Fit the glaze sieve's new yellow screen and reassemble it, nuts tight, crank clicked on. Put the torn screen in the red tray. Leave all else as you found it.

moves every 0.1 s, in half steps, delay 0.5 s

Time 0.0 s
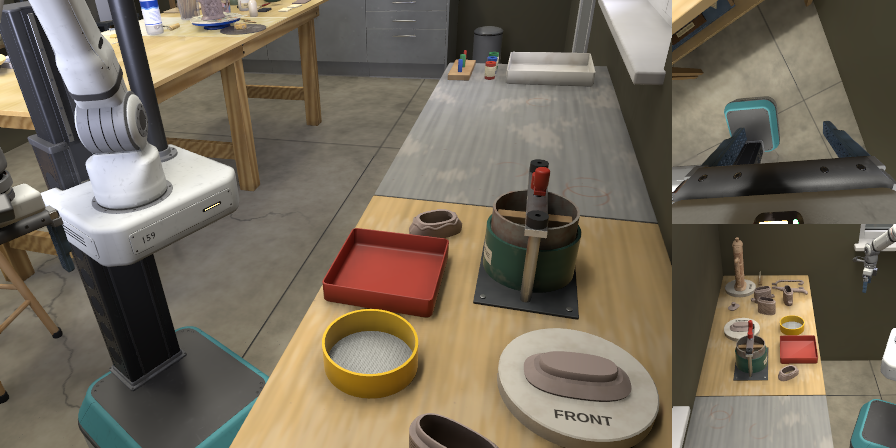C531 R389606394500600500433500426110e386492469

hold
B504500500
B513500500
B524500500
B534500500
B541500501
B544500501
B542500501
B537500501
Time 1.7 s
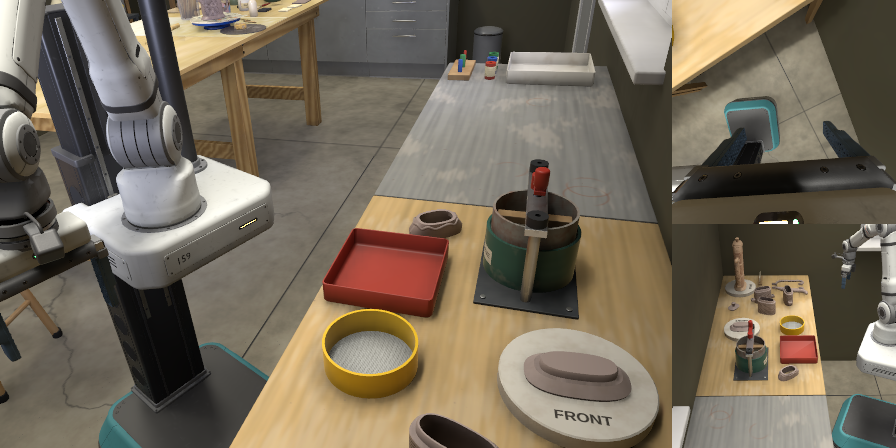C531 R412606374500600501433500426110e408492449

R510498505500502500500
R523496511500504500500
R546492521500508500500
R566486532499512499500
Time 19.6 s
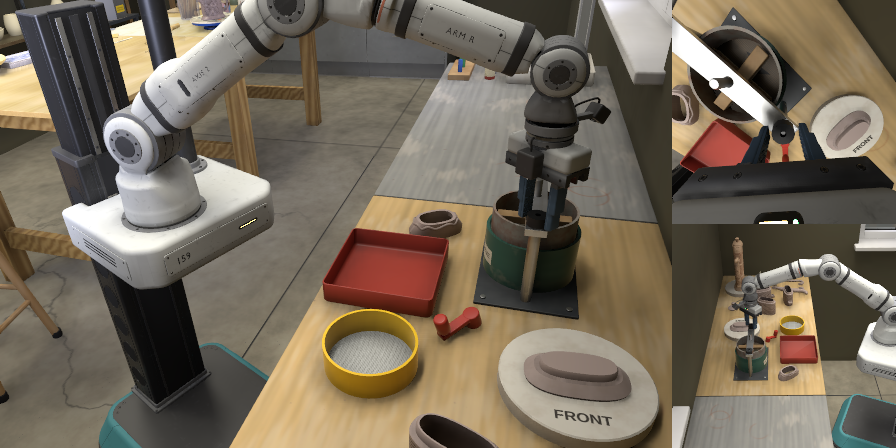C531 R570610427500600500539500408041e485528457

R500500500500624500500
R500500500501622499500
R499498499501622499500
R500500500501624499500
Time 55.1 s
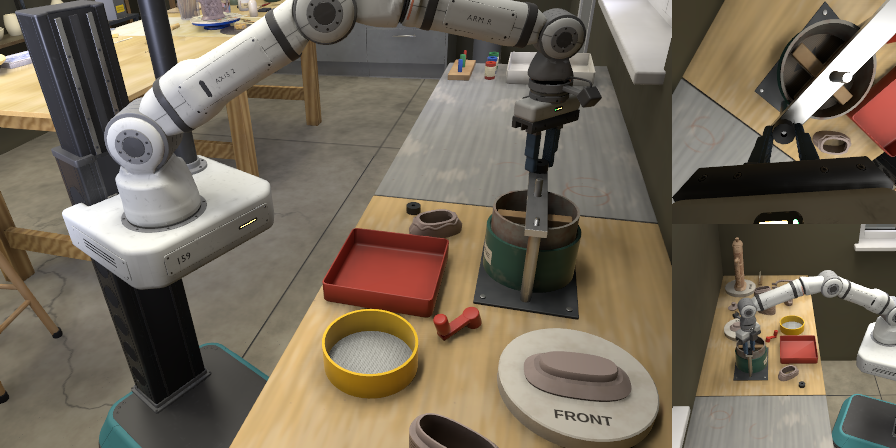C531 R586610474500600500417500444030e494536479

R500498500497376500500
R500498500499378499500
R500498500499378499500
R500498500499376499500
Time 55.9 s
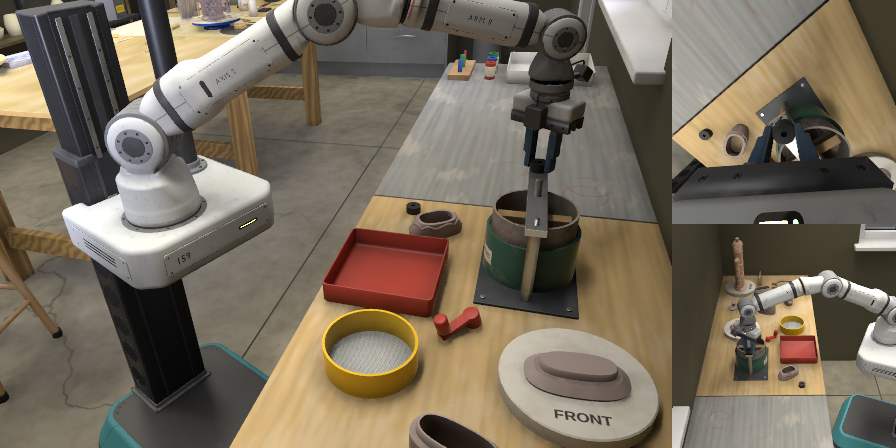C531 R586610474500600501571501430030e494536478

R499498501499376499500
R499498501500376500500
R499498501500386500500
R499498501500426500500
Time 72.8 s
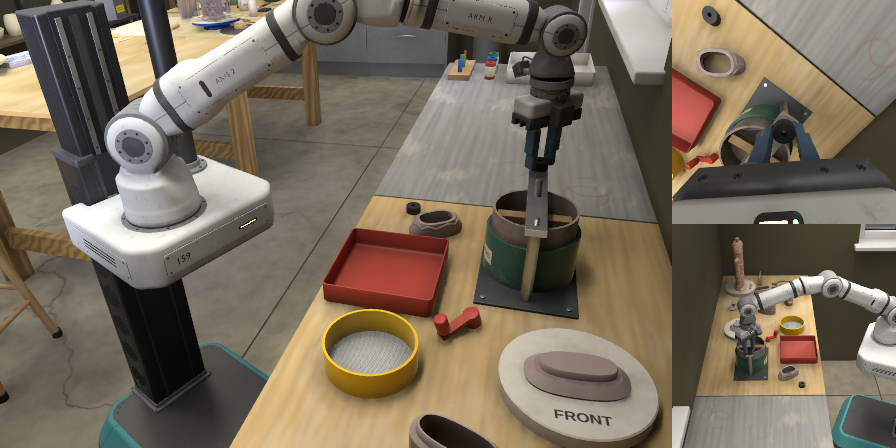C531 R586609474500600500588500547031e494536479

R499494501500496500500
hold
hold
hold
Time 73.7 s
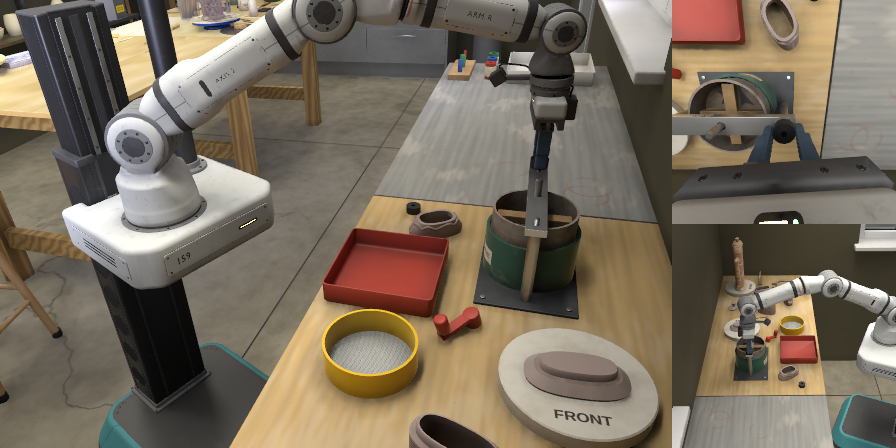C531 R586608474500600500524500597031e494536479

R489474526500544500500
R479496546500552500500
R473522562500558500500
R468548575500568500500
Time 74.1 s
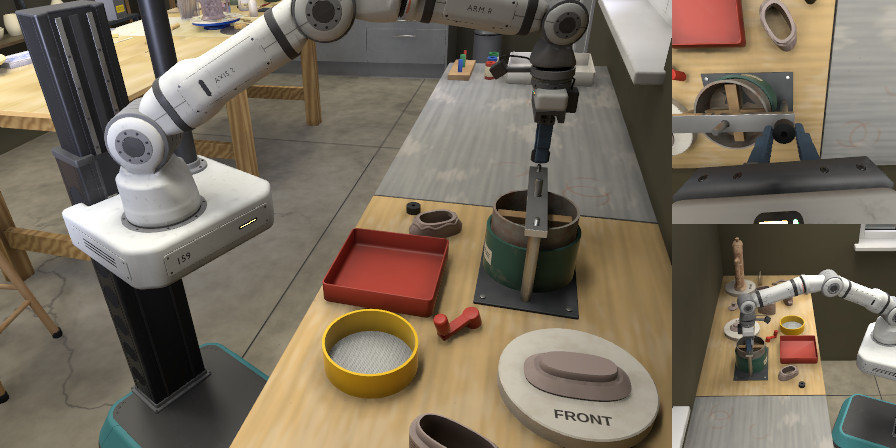C531 R586604474500600500528500596031e493535479

R466570579500578500500
R469594568500586500500
R477608550500590500500
R487618528500588500500
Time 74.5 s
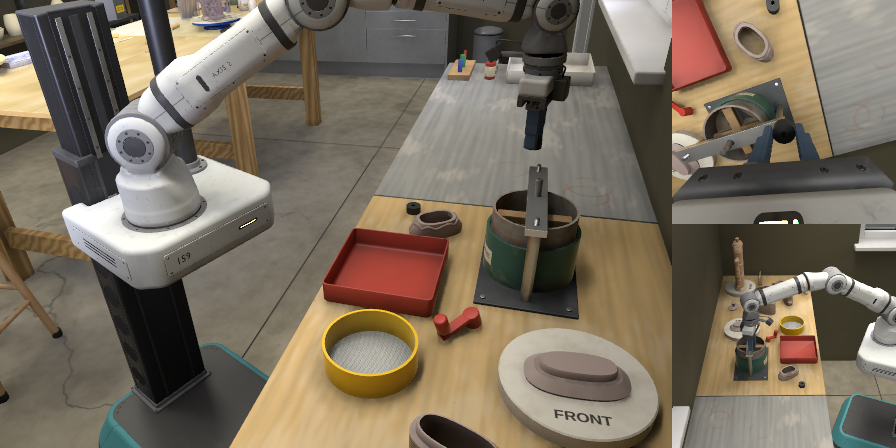C531 R583601481500600500558500582031e491531481

R495616512501580499500
R498600504501566499500
R499578501500552500500
R500554500500534500500
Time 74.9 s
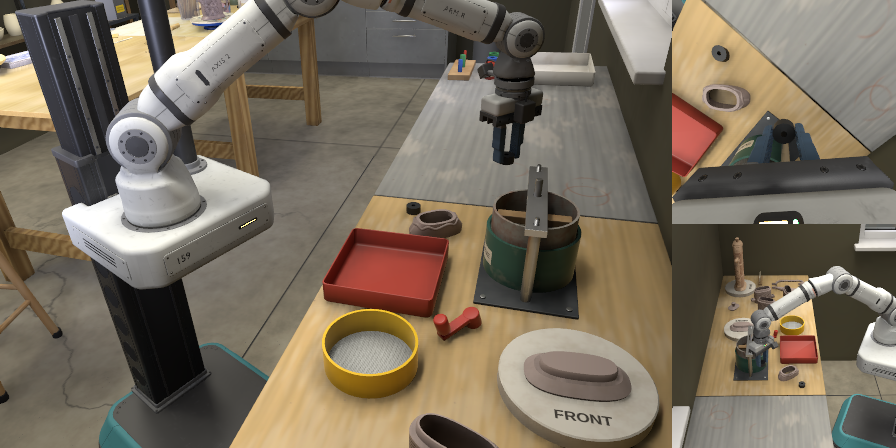C531 R576617496500600500593500538031e488527489

R500536500500520500500
R501524499500510500500
R500518500
R500510500
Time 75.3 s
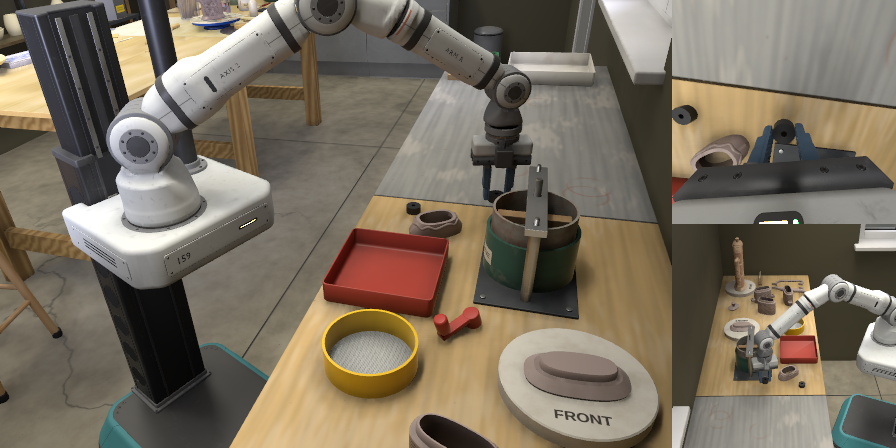C531 R575640498500600500599500485031e493535491

R500502500501500499513
hold
R500502500500500500500
hold
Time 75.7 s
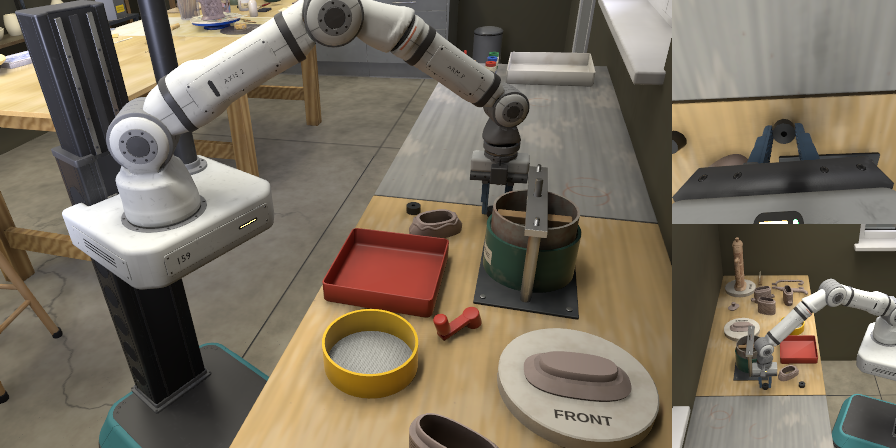C531 R575648498499600500596500471031e496540491

hold
hold
hold
hold
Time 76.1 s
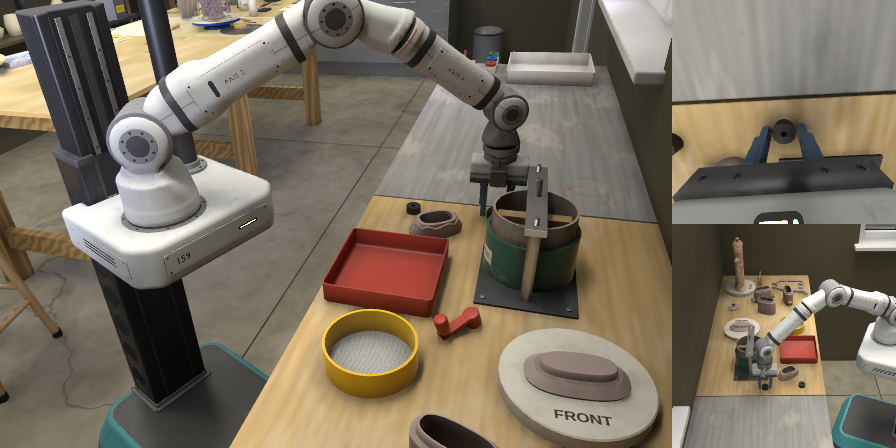C531 R575648498500600500596500471042e496540491

R500488500
R499474499
R499450499
R499430501
R499406501
R499388499
R500378492
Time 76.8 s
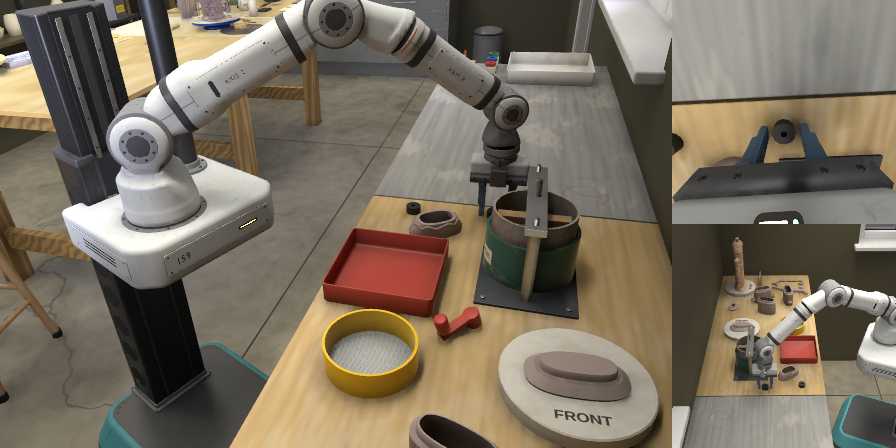C531 R575648498500600500596500471044e496540491

R501380483
R502394463
R503410441500502500503
R506436411
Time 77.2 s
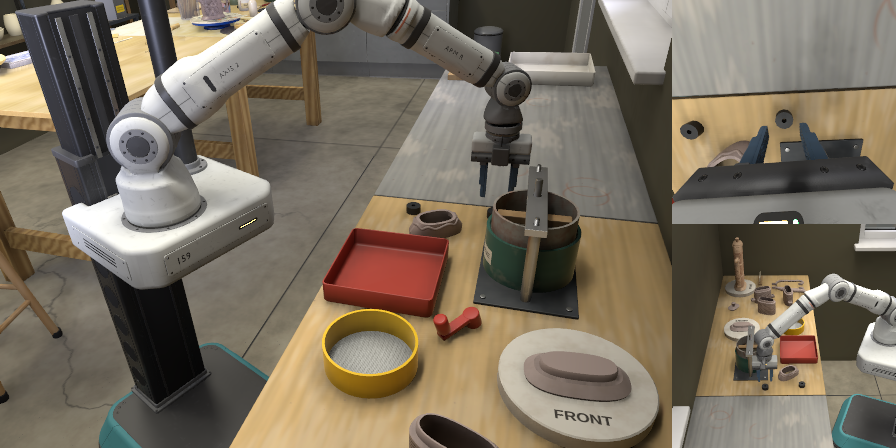C531 R575634498500600500596500471044e492533491

R506460393500502500500
R506482381499504501500
R508492380
R506502390500502500500
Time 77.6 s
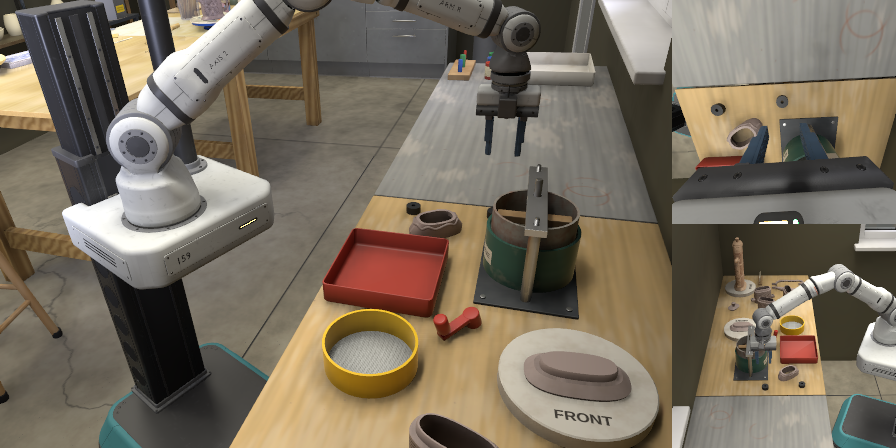C531 R575610494500600500596500471044e486524488

R505510404500502500500
R504528432
R504546456
R503554479
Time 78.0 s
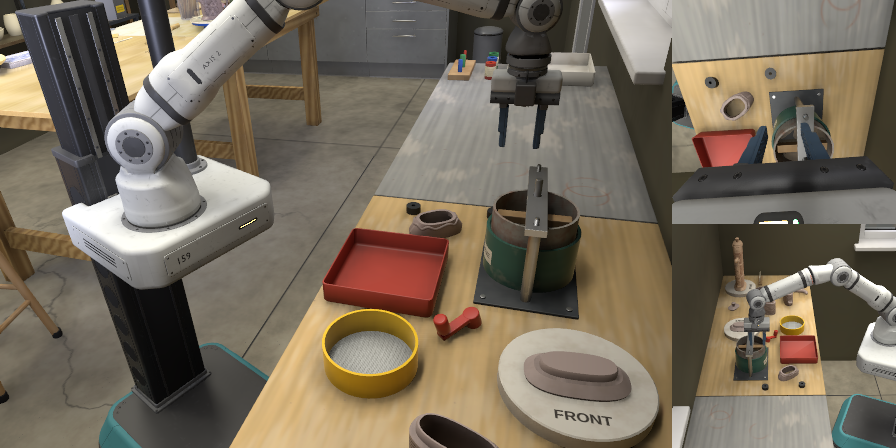C531 R576600473500600500595500469047e485523479

R500548492
R499536499
R499524501500500500475
R500512500
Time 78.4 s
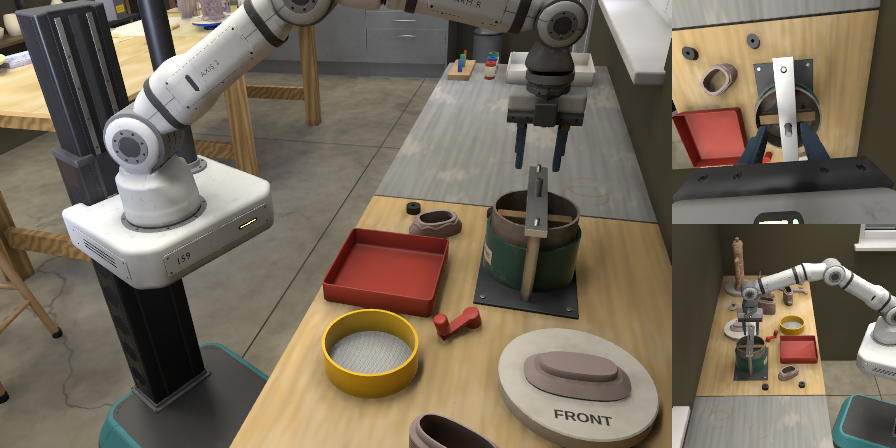C531 R578602453500600500595500468047e487527469

hold
hold
hold
hold
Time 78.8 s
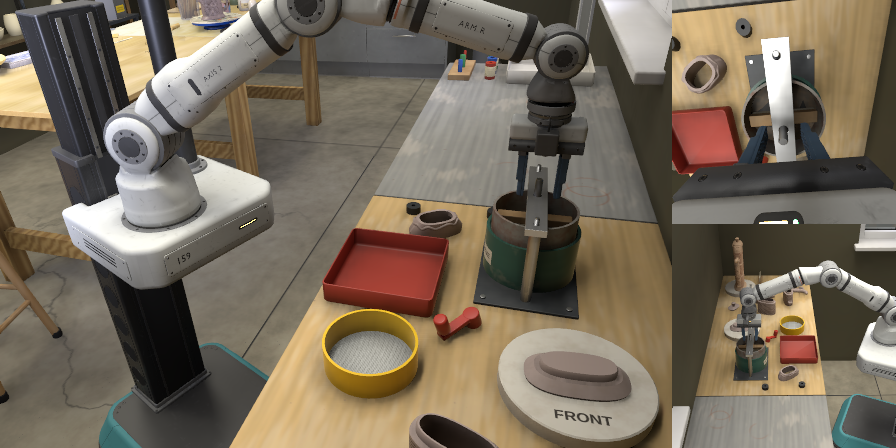C531 R578612451500600500595500468047e489530468

hold
hold
hold
R499498501
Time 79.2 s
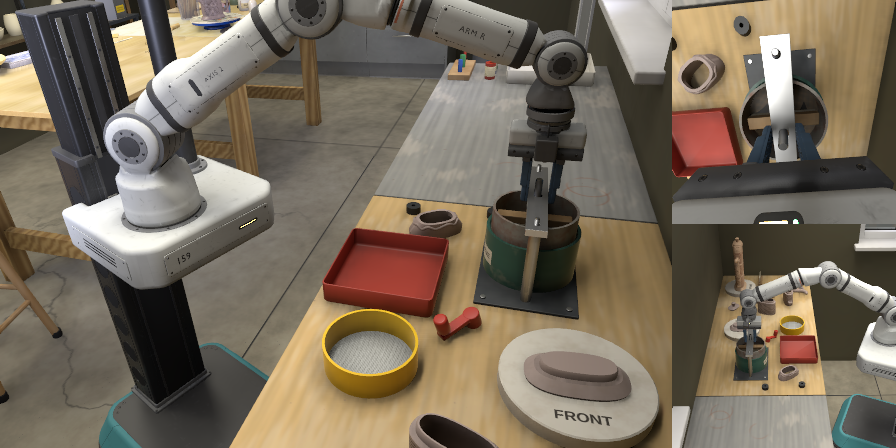C531 R578614451500600500595500468032e490531467

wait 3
R500486500
R500474500
R497460500
R497452500
R499446501500502500500
R500446503
R499450511500506500500
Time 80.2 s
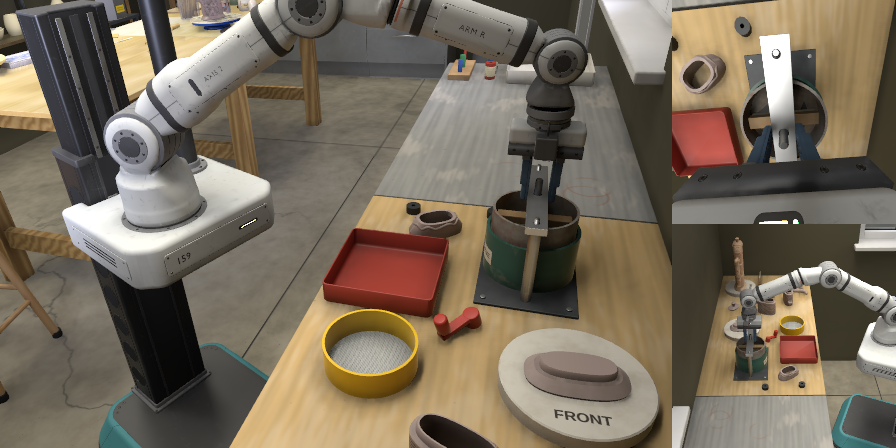C531 R578612451500600500595500468032e489531468

R499456523500514500500
R499472544500526500500
R499494562500538500500
R500516586500550500500
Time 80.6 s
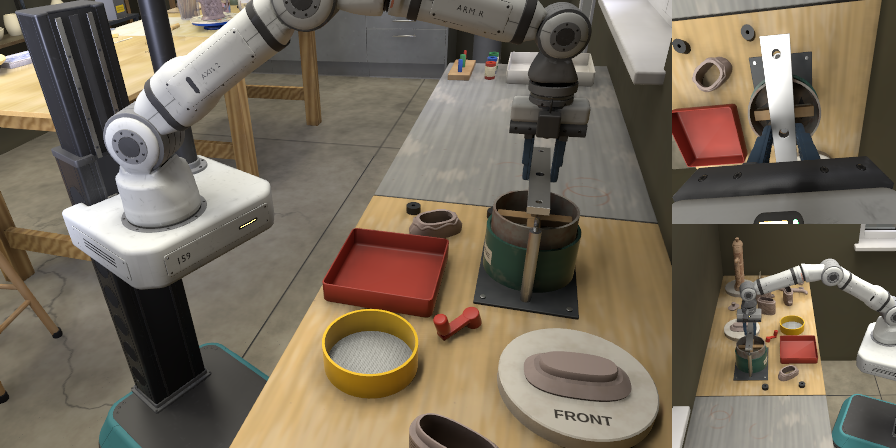C531 R578603451500600500595500467032e488528468

R499526603500560500500
R498530615500568500500
R499532619500572500500
R499532619501574499500
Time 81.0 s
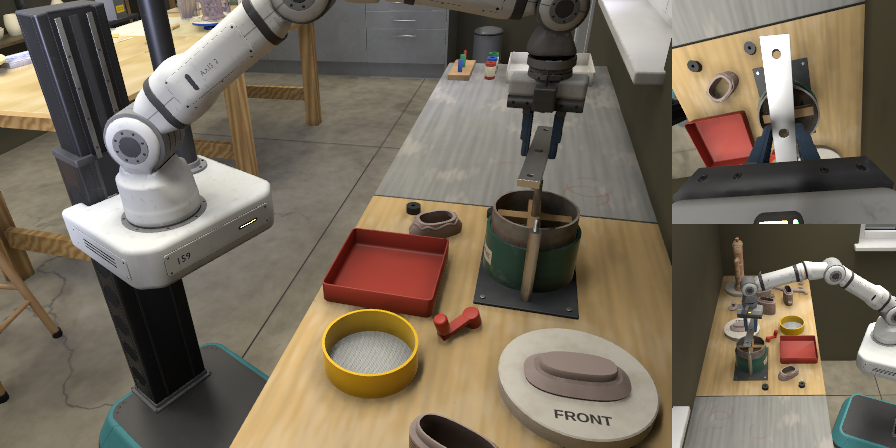C531 R578595457500600500589500455032e486526470

R498534620501574499500
R498532620501572499500
R499538619501572501500
R500550610501568501500
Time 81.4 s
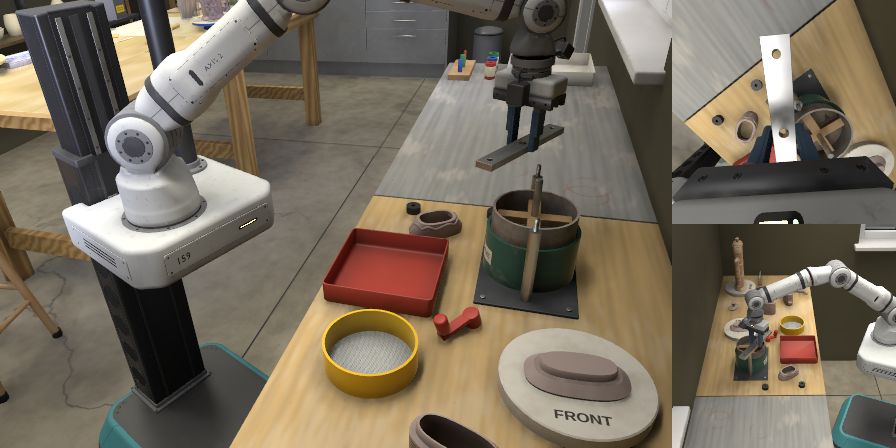C531 R578601479500600500561500420032e486524480

R499568598500560500500
R497588575501546499500
R500604551501532499500
R500606527501518499500
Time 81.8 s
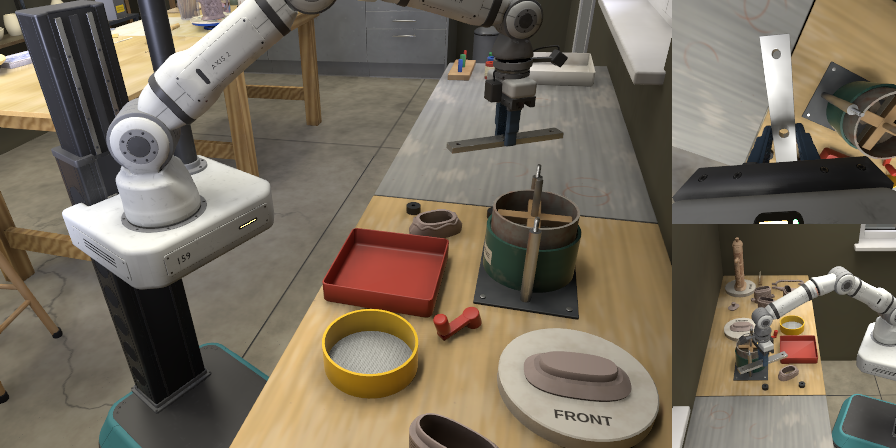C531 R577609504500600500512500401032e487526492

R499600511500508500500
R499578501
R500558500
R500536500
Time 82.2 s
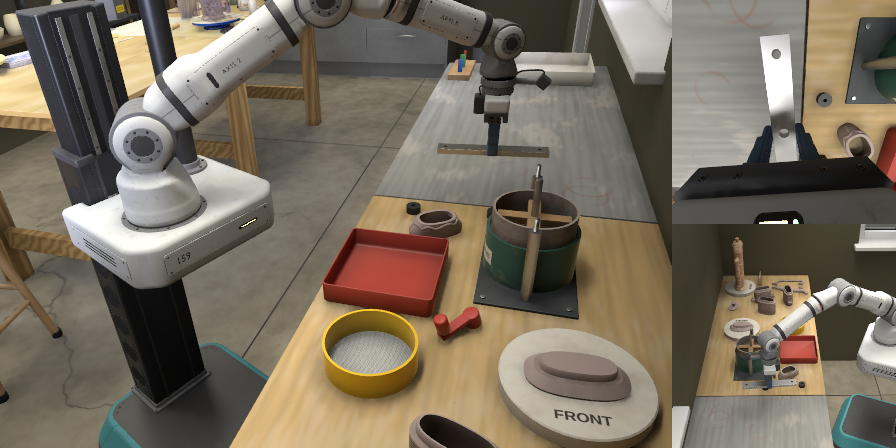C531 R577625523500600500473500404032e491534502

R499522501
R500508500
R499502499500500500512
hold
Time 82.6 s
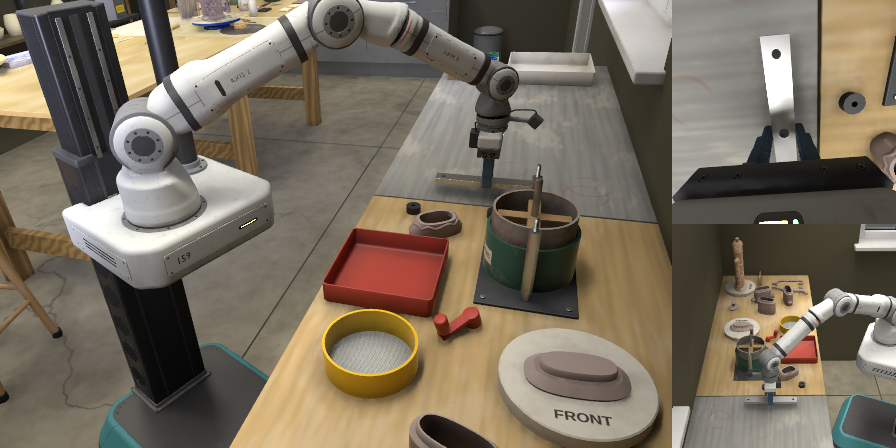C531 R577644525500600500468500405032e496544505

hold
R500500500
hold
hold
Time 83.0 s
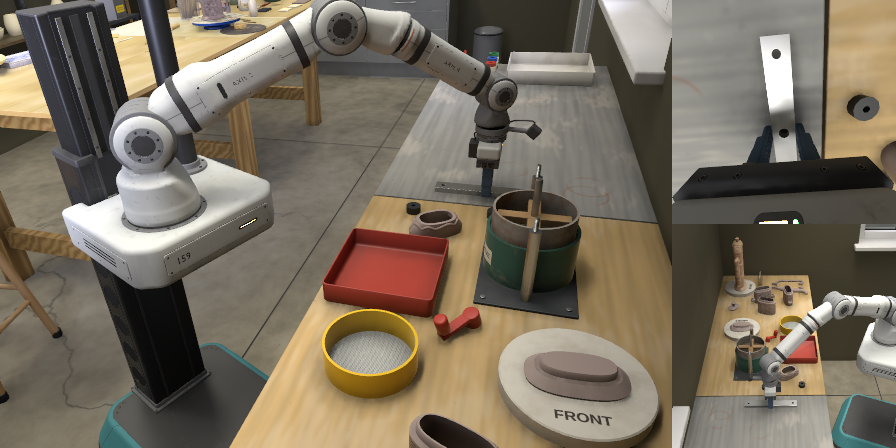C531 R577649525500600500468500405032e497547505

hold
hold
hold
R500488500
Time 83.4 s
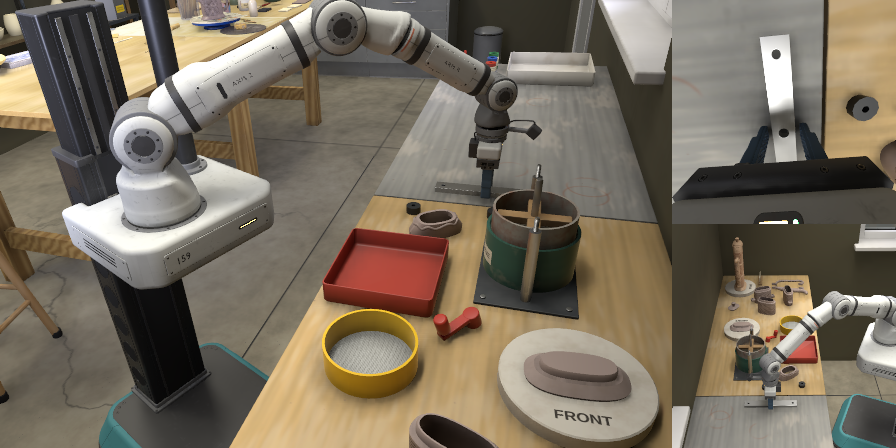C531 R577649525500600500468500405044e497547505

R500472500
R499444499
R499422493500498500500
R498402477500494500500
R501392459500488500486
R501394435500480500500
R500406414500474500500
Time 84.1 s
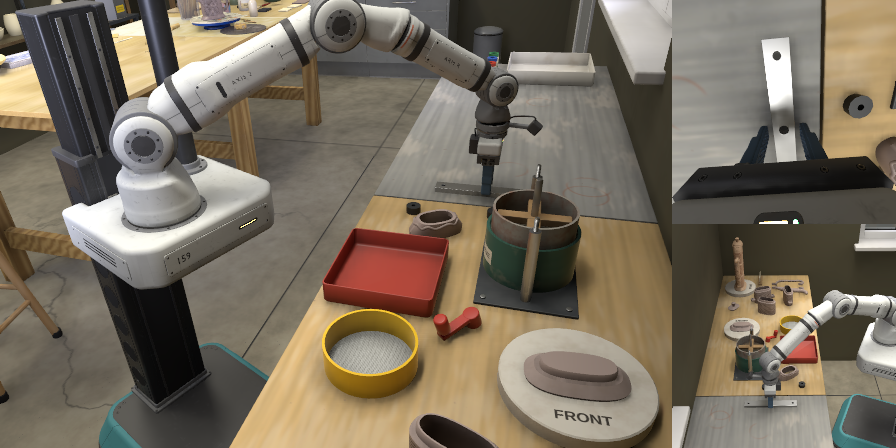C531 R577645525500600500468500405044e496546505

R500424395500468500500
R501438384500466500500
R501444381499464501500
R501446381499464501500
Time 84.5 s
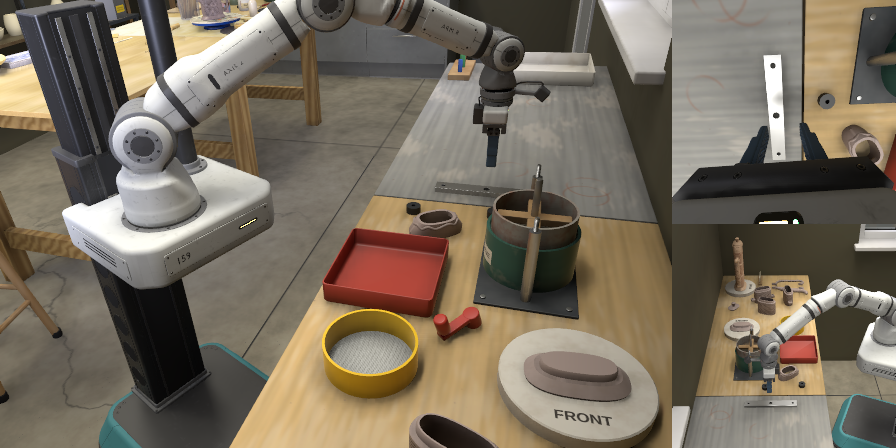C531 R577624519500600500474500404040e492536502

R501446381499464501500
R499446380500464500500
R502448383500464500500
R500454390499466499500
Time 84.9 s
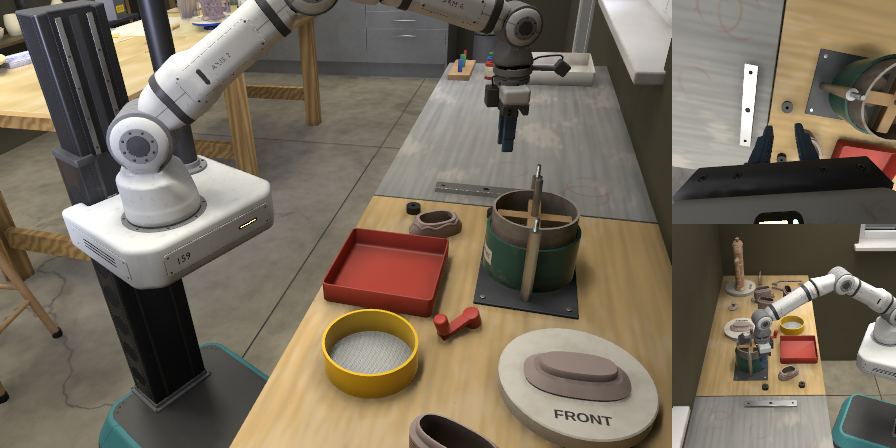C531 R577609497500600501496501400030e488527491

R501478405497470500500
R500504425499476501500
R501542450500484500500
R500566470500492500500
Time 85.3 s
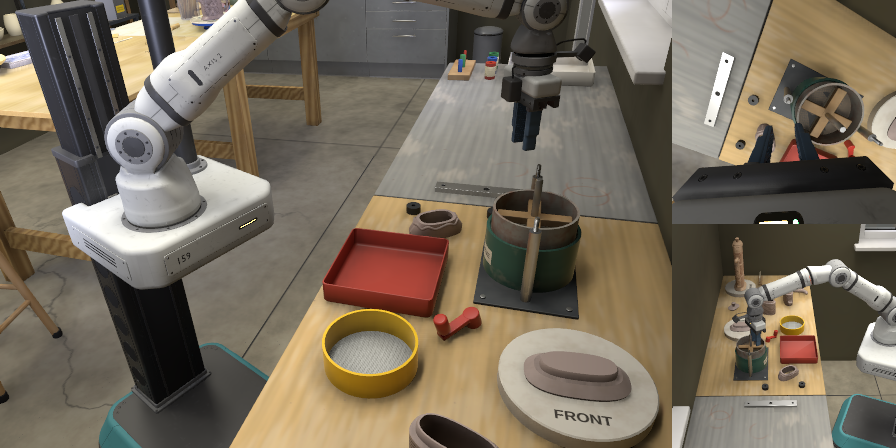C531 R578598472500600501523501403030e486524479

R499570487
R500560497
R500544500
R500528500499500499477
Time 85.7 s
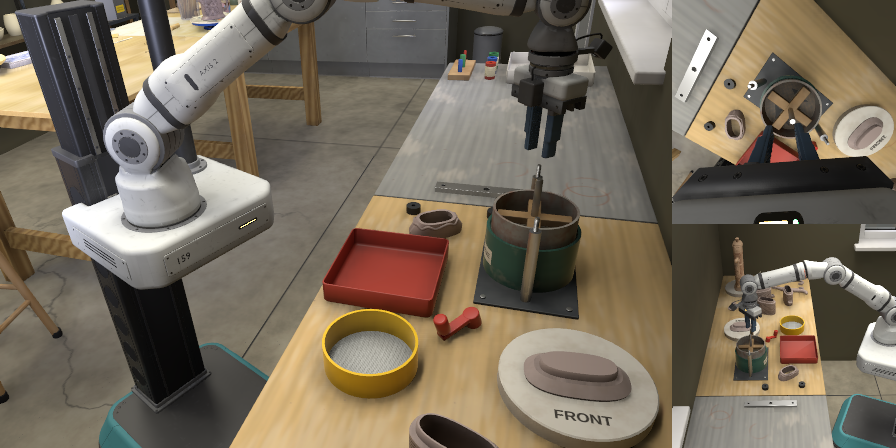C531 R578595453500600500542500409030e486526470

R500512500
R500504500500498500500
hold
hold
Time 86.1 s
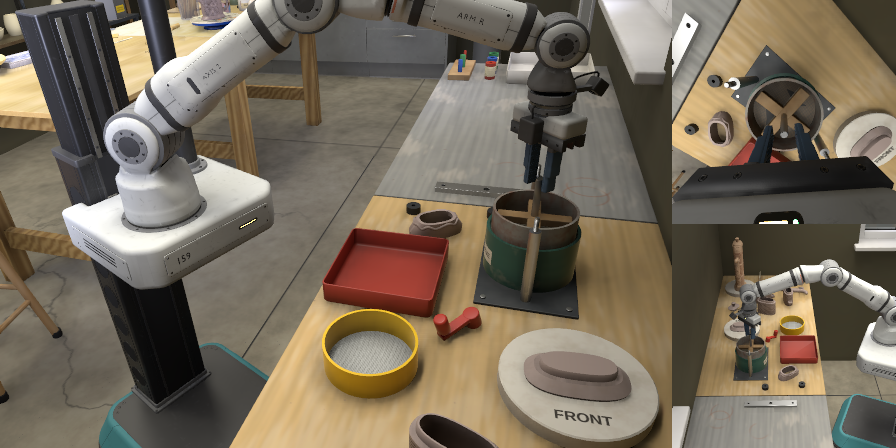C531 R578609451499600500544500410030e488529468

hold
hold
hold
R499488501
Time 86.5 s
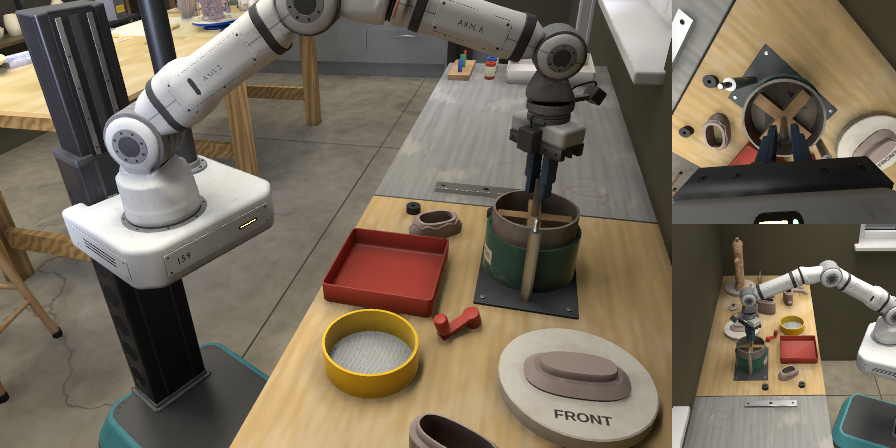C531 R578611451500600500544500410014e489530468

R499474501
R500448500
R500428500
R495412497
R485408492
R470414479
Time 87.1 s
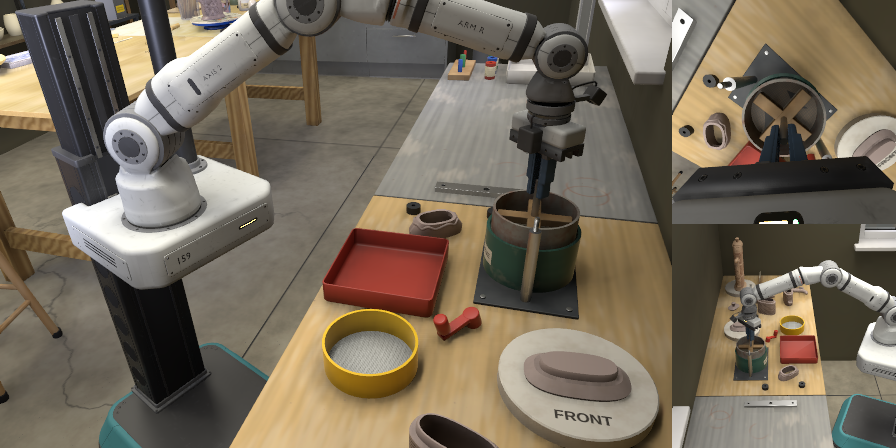C531 R578611451500600500544500410011e489530468

R454430466
R432458451
R417484440
R406506434
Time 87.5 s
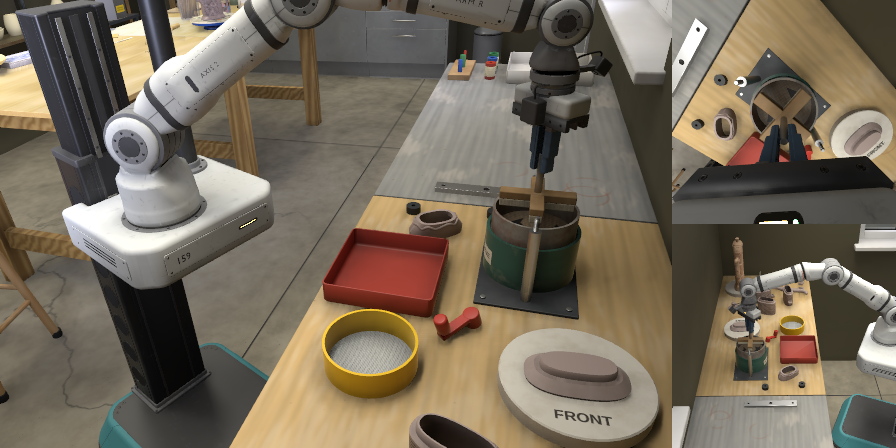C531 R578597450500600500545500410011e487527468

R402520430
R400528428
R400530428
R402528430
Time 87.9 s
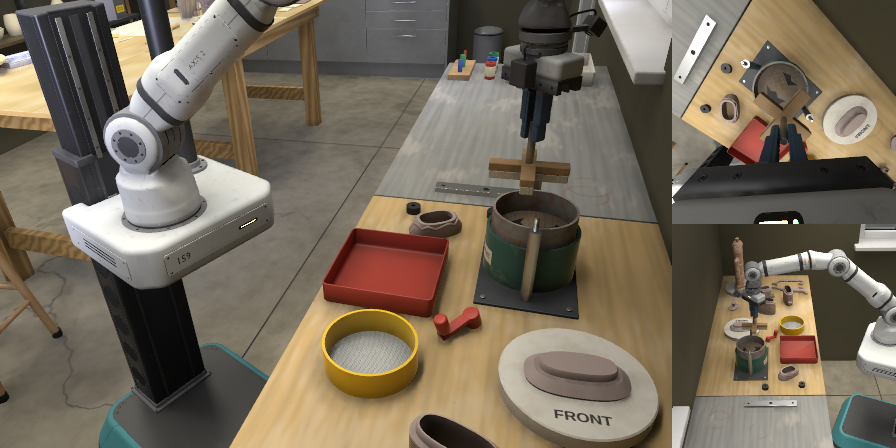C531 R568583444500600500545500410011e478517466

R402528430
R402528430
R402528430
R403530428
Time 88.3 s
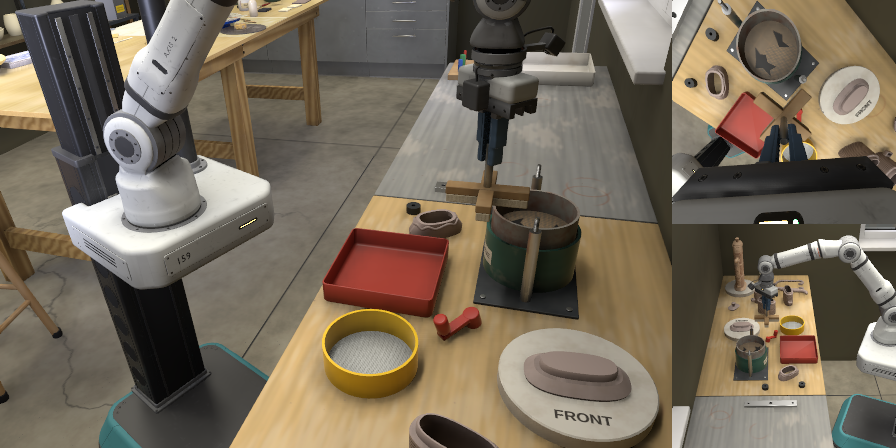C531 R548587429500600500545500410011e463506462

R406536431
R421554442
R440568457
R464574475
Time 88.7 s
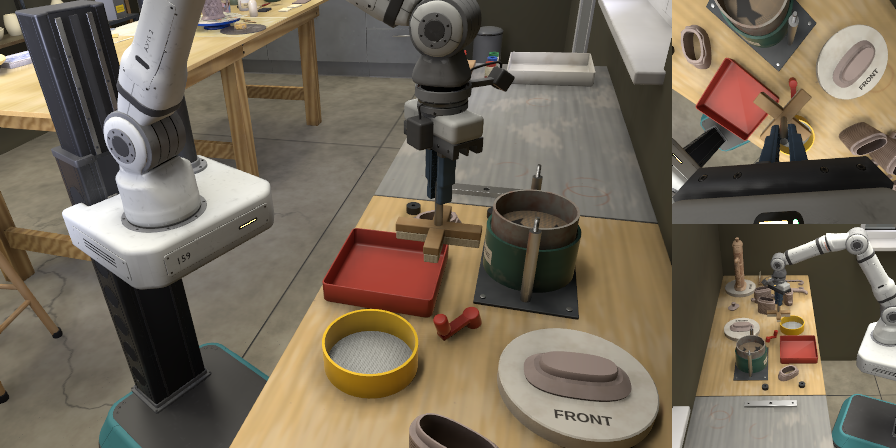C531 R528593414500600500545500410011e452500457

R484570488
R493552495
R499534499
R499514501
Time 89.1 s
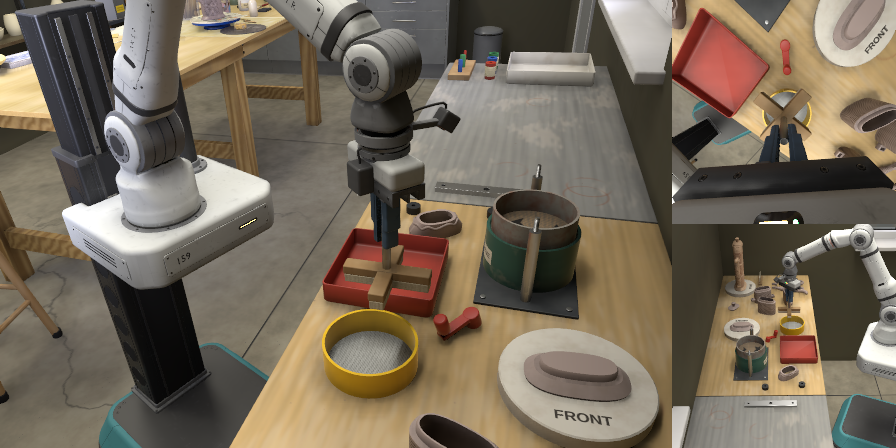C531 R508601401500600500544500410011e445498452

hold
hold
hold
hold
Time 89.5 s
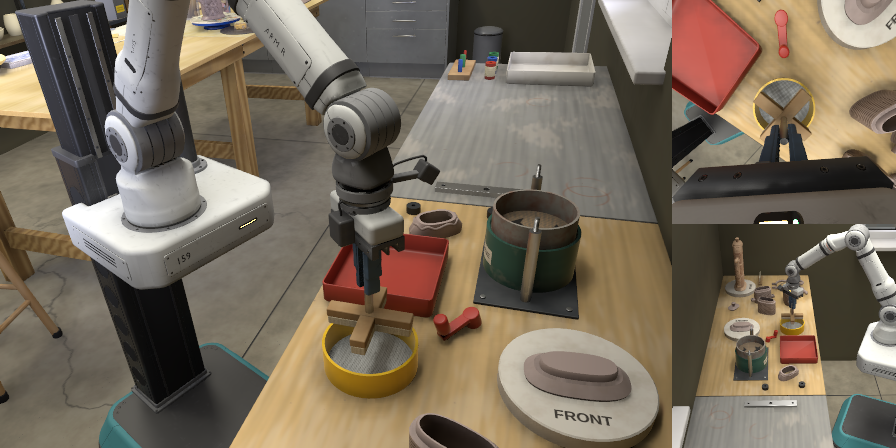C531 R504615397500600500544500410011e447501447

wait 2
R500508500
R501518499
R501536499
R501548499
R500550500
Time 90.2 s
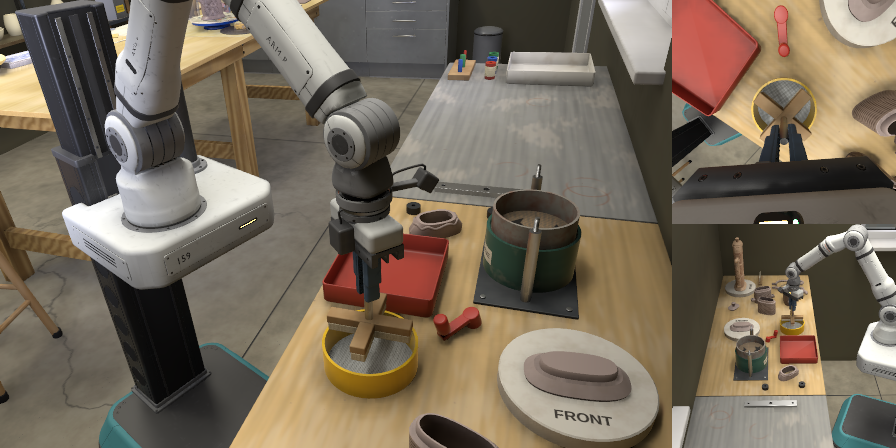C531 R503617397500600500544500410011e448502447

R500542500
R499530501
R500518500
R500508500
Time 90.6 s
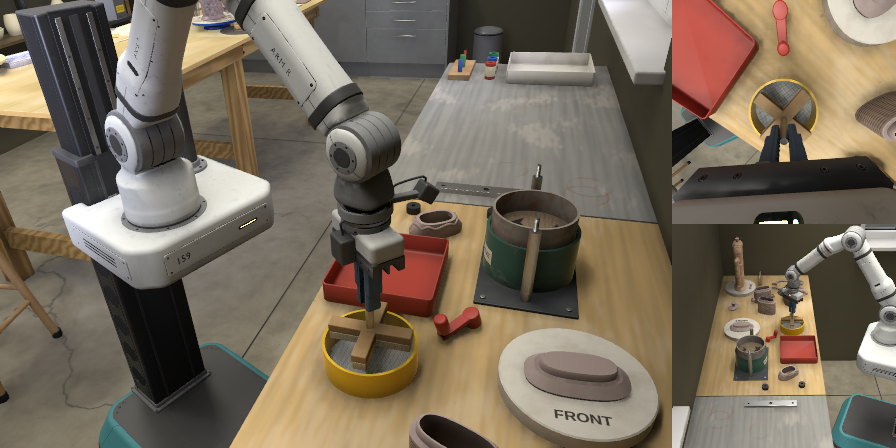C531 R504623397500600500544500410011e450504445

R500502500500502500515
hold
hold
hold
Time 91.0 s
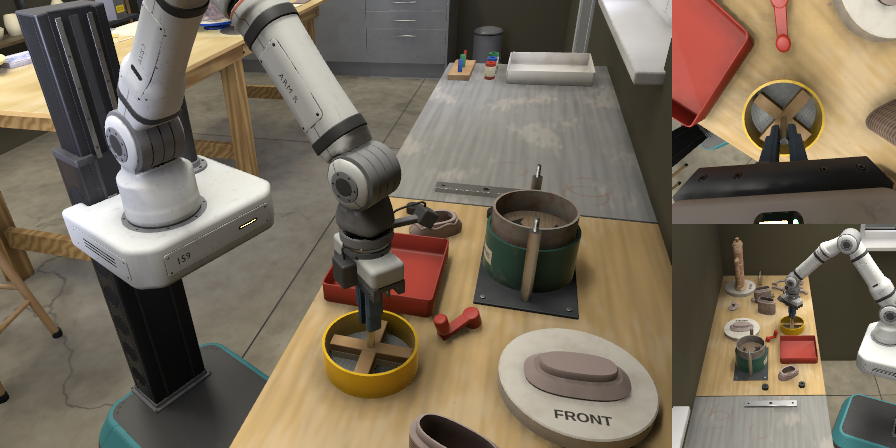C531 R504631397500600500544500410011e453507442

hold
hold
hold
R500488500
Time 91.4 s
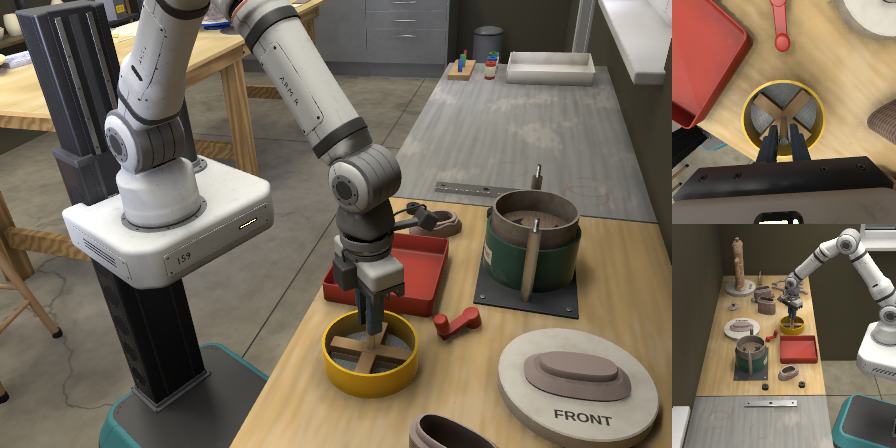C531 R504632397500600500544500410021e454508441

R500474500
R500454503
R503442506500500500497
R515448516
R531462531
R552478552
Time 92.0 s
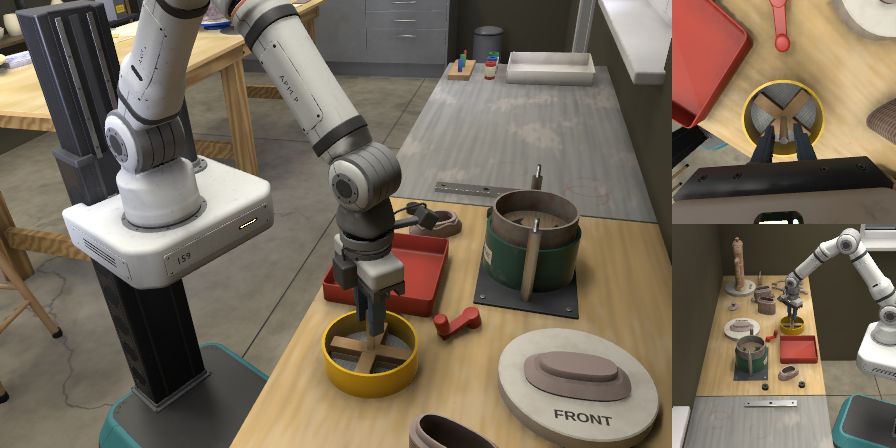C531 R504630397500600500544500410026e454507442

R567484569
R579486582
R586486587
R586486590
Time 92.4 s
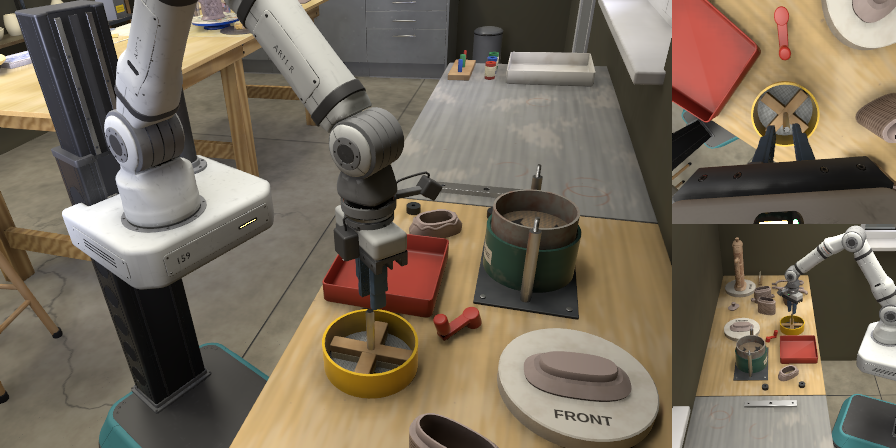C531 R506620399500600500544500410023e450503446

R586486590
R586486590
R589486590
R587486591
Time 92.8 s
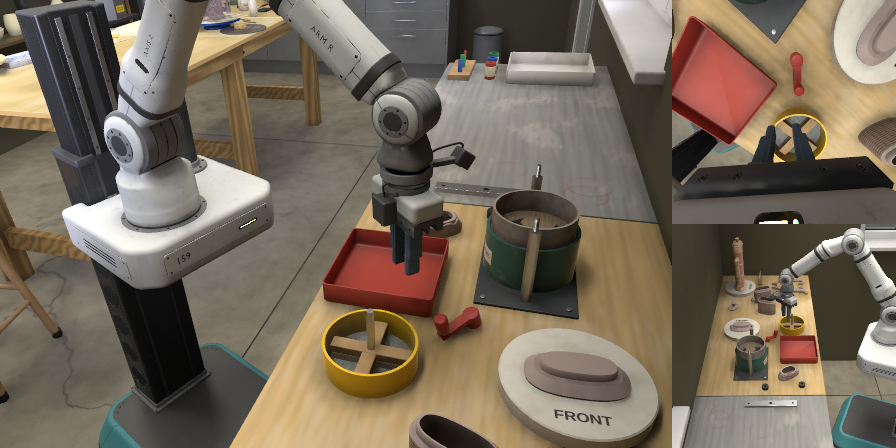C531 R520616414500600500544500410023e455503453

R586484590
R586486590
R584486588
R578490581
